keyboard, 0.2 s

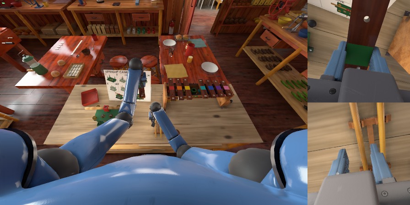R 12 808 336, 0 100 0, 100 0 0, 40. L -97 590 537, 2 98 22, 99 -5 14, 41. Base. Head 0 57. Camera 1674, 0 84 54, 100 0 0

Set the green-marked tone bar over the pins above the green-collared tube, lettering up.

R> d2 f14 L> x10
